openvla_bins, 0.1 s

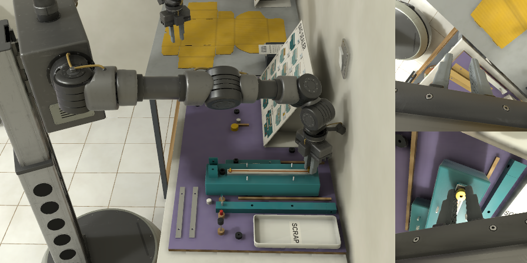R 345 110 1492, 6 76 65, 49 55 -68, 15. L -82 -377 1961, 6 76 65, 90 -33 30, 28. Base. Camera 1973, -6 -76 -65

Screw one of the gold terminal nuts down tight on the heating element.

128 128 128 130 164 158 0 128 128 128 128 128 128 66 128 128 128
